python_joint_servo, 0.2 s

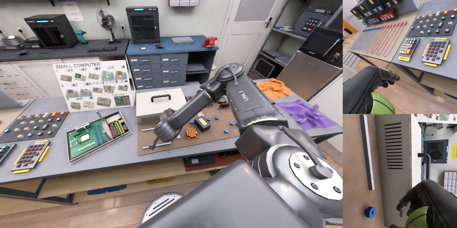R joints 91 35 -121 127 -150 105 -103, 426 -235 79, 10 -69 -71, 99 12 2, 15, tips 14 26 124, 16 68 125, 7 44 74, -10 40 66, -22 39 59. L joints -11 66 40 129 55 -104 48, 349 470 219, 0 0 -100, -82 -57 1, 96, tips 15 12 123, 21 -106 124, 4 -106 125, -13 -107 122, -28 -104 102. Torso joints 463. Base. Head -28 48. Camera 92 -35 571, 59 -32 -74, -47 -88 0
right.servo_j([1.581, 0.619, -2.112, 2.216, -2.619, 1.840, -1.798])
right.gripper.move(0.015)
right.move_thumb(0.014, 0.026, 0.124)
right.move_index(0.016, 0.068, 0.125)
right.move_middle(0.007, 0.044, 0.074)
right.move_ring(-0.010, 0.040, 0.066)
right.move_little(-0.022, 0.039, 0.059)
left.servo_j([-0.192, 1.160, 0.700, 2.250, 0.954, -1.813, 0.832])
left.gripper.move(0.096)
left.move_thumb(0.015, 0.012, 0.123)
left.move_index(0.021, -0.106, 0.124)
left.move_middle(0.004, -0.106, 0.125)
left.move_ring(-0.013, -0.107, 0.122)
left.move_little(-0.028, -0.104, 0.102)
torso.move(0.463)
base.move(0.000, 0.000, 0.000)
head.move(-0.490, 0.837)

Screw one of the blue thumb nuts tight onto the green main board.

right.gripper.move(0.033)
right.move_thumb(0.014, 0.010, 0.126)
right.move_index(0.017, 0.084, 0.127)
right.move_middle(0.005, 0.050, 0.095)
